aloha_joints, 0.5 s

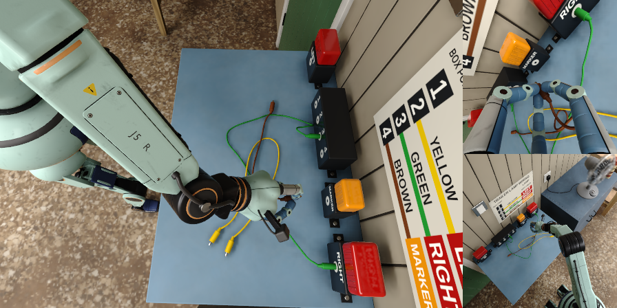R joints 31 42 98 -75 -34 -135, 616 -236 100, 75 14 -65, -63 -14 -76, 7, tips 0 -9 143, 12 4 144, -12 4 144. Torso joints 285. Base. Camera 492 -363 628, -1 39 -92, 100 4 0
[0.539, 0.737, 1.717, -1.315, -0.594, -2.365, 0.05, 0.000, -0.009, 0.143, 0.012, 0.004, 0.144, -0.012, 0.004, 0.144, 0.285, 0.000, 0.000, 0.000]

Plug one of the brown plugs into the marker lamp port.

[0.493, 0.890, 1.607, -1.175, -0.576, -2.460, 0.00, 0.000, -0.010, 0.143, 0.004, 0.003, 0.141, -0.004, 0.003, 0.141, 0.285, 0.000, 0.000, 0.000]
